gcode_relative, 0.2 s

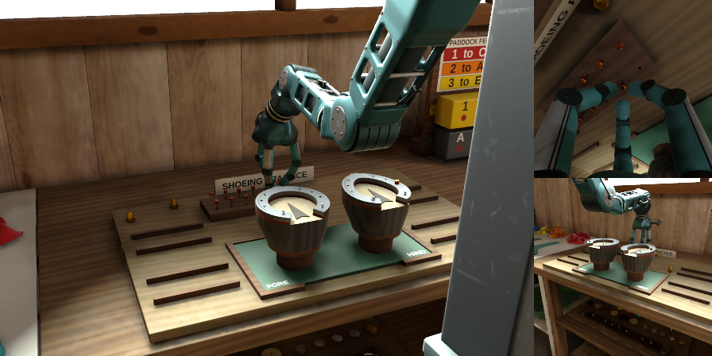R 595 -8 955, -1 0 -100, -96 -29 1, 17, tips 0 -17 153, 14 8 153, -15 9 152. Base. Camera -417 442 1417, 85 -36 -38, -39 -92 0

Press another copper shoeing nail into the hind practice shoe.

G91 G1 X0.4 Y-0.1 Z-10.5 A0.2 B-0.5 C0.0 S16.0
M100 (thumb) 0.0 1.5 0.0
M100 (index) -1.7 -0.3 0.0
M100 (middle) 1.0 -0.7 0.0
